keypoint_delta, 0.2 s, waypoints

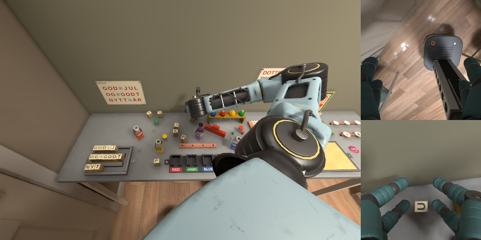R 81 518 516, 8 71 70, 99 0 -12, 32, tips 19 -24 131, 19 24 131, -19 24 131, -19 -24 131. L -345 301 -100, 0 100 0, 70 0 71, 112, tips 19 66 131, 19 -66 131, -19 -66 131, -19 66 131. Base. Head -46 50. Camera 598, 0 77 64, 100 0 0

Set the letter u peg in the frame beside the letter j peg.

R499500500505500500496500501m500500500r500500500 L500500500500500500500500500 B500500500
